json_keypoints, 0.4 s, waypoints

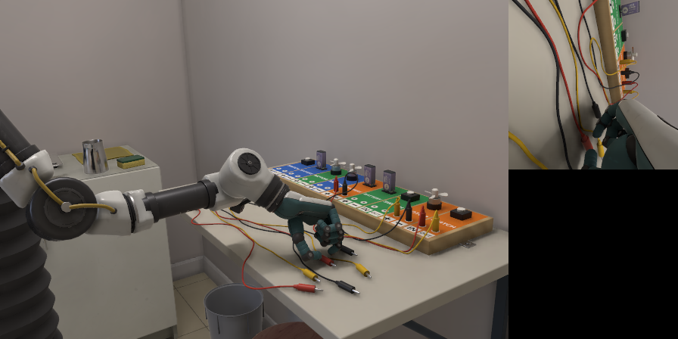R 511 -532 871, -11 -64 -76, 99 -16 0, 8, tips 18 31 106, 18 63 107, 6 44 74, -10 40 65, -21 39 59. Base. Camera -66 -1019 1261, 62 73 -28, 75 -66 -5
{"arm": {"points": [523.6, -456.0, 962.9, 497.0, -530.2, 871.4, 524.6, -534.7, 871.3], "thumb": [17.8, 30.5, 106.0], "index": [18.0, 63.3, 107.5], "middle": [6.2, 43.5, 73.7], "ring": [-9.9, 40.3, 65.5], "little": [-21.1, 39.4, 59.3]}, "base": [0.0, 0.0, 0.000]}

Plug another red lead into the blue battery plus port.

{"arm": {"points": [522.4, -455.2, 954.1, 497.5, -529.6, 862.4, 523.2, -533.6, 862.3], "thumb": [17.8, 30.8, 106.2], "index": [18.1, 63.8, 107.8], "middle": [6.3, 43.5, 74.6], "ring": [-9.9, 40.2, 66.3], "little": [-21.2, 39.2, 59.9]}}
